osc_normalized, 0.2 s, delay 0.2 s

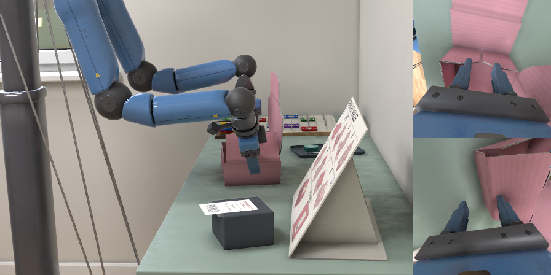R 530 -143 87, 16 58 -80, -2 81 59, 58. L 526 150 86, 0 -7 -100, 100 0 0, 42. Base. Camera 434 -1919 517, -2 98 -20, 100 1 -4

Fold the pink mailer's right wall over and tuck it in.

[-0.004, 0.103, 0.013, -0.064, -0.040, -0.027, -0.18, 0.000, 0.000, 0.000, 0.000, 0.000, 0.000, 0.10, 0.000, 0.000, 0.000]
